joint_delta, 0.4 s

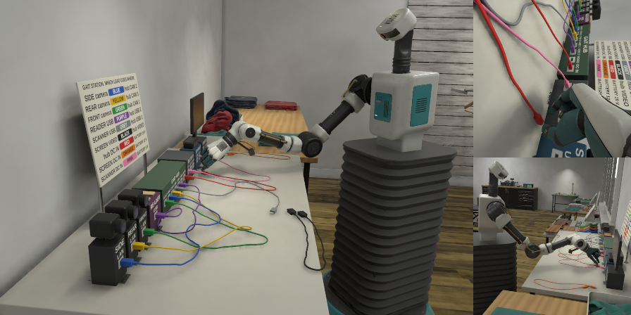R joints 41 11 73 15 -56 -62, 698 -346 833, 45 -48 -75, 73 69 0, 10, tips 15 29 124, 15 64 125, 6 44 74, -10 40 66, -21 39 60. Torso joints 283. Base. Camera 1192 1078 1325, -39 -88 -28, -92 40 2

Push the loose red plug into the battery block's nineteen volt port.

R487497485506526489500t500500500i500500500m500500500r500500500l500500500 B500500500
